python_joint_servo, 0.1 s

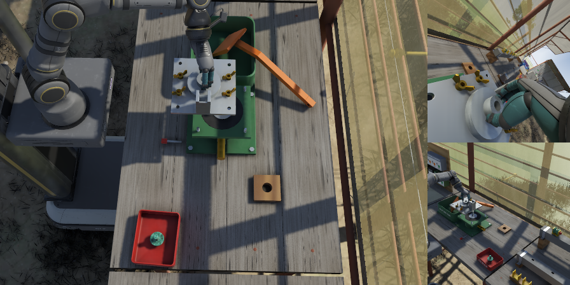R joints -30 21 -13 85 -38 85 97, 489 16 246, -11 -15 -98, 26 -96 11, 30, tips 12 20 104, 17 63 106, 3 62 105. Torso joints 524. Base. Camera 531 -585 1224, -1 39 -92, 100 2 0
arm.servo_j([-0.516, 0.375, -0.235, 1.492, -0.671, 1.483, 1.693])
arm.gripper.move(0.030)
arm.move_thumb(0.012, 0.020, 0.104)
arm.move_index(0.017, 0.063, 0.106)
arm.move_middle(0.003, 0.062, 0.105)
torso.move(0.524)
base.move(0.000, 0.000, 0.000)

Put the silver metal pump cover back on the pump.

arm.servo_j([-0.447, 0.543, -0.246, 1.291, -0.651, 1.457, 1.621])
arm.gripper.move(0.016)
arm.move_thumb(0.015, 0.052, 0.091)
arm.move_index(0.016, 0.039, 0.098)
arm.move_middle(0.004, 0.053, 0.102)
